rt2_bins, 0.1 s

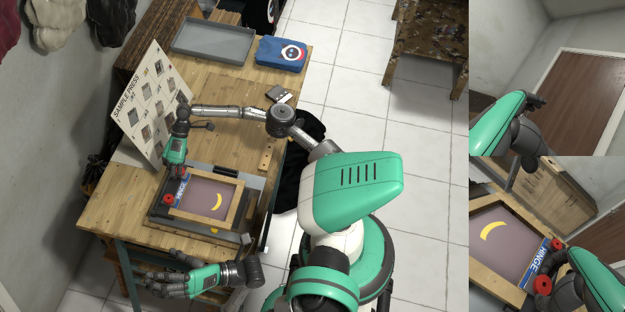R 607 -208 90, 2 -1 -100, -2 100 -1, 34, tips 15 22 124, 24 69 126, 7 71 125, -10 41 66, -22 39 59. L 451 326 456, 99 -12 -9, -15 -89 -43, 96, tips 15 12 123, 21 -106 124, 4 -106 125, -13 -107 122, -28 -104 102. Base. Camera 166 878 1640, 14 -61 -78, -96 -26 4

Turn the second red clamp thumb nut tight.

0 128 128 128 128 128 128 185 128 127 128 128 127 128 128 127 128 128 128 128 128 128 128 128 128 128 128 128 128 0 128 128 128 128 128 128 128 128 128 128 128 128 128 128 128 128 128 128
